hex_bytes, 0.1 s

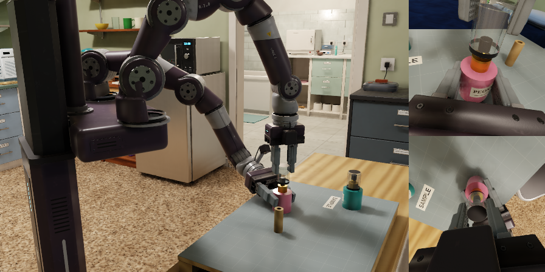R 208 365 1012, 0 100 0, -98 0 -19, 34. L 210 454 1009, 46 24 -86, -88 1 -47, 50. Base. Camera 1189, 0 26 97, 100 2 0

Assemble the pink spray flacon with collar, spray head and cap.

8007FF819800800800FFF8008008008008008008D9800800800
